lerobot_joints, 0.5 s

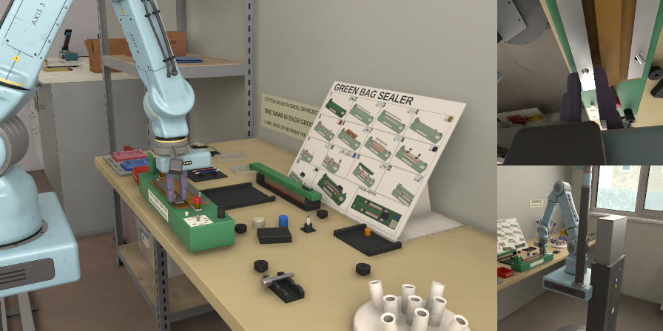R joints 23 23 15 140 -26 21 -84, 381 -60 78, 0 -1 -100, 100 -2 0, 15. Torso joints 456. Base. Camera 79 -977 417, 44 85 -28, 89 -46 0
{"j1.pos": 22.7, "j2.pos": 23.3, "j3.pos": 14.6, "j4.pos": 139.9, "j5.pos": -26.0, "j6.pos": 21.3, "j7.pos": -83.6, "grip.pos": 21, "t1.pos": 456.2, "forward.pos": 0.0, "left.pos": 0.0, "turn_left.pos": 0.0}

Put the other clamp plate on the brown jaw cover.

{"j1.pos": 22.0, "j2.pos": 24.0, "j3.pos": 13.9, "j4.pos": 140.0, "j5.pos": -26.3, "j6.pos": 20.3, "j7.pos": -82.8, "grip.pos": 0, "t1.pos": 456.2, "forward.pos": 0.0, "left.pos": 0.0, "turn_left.pos": 0.0}
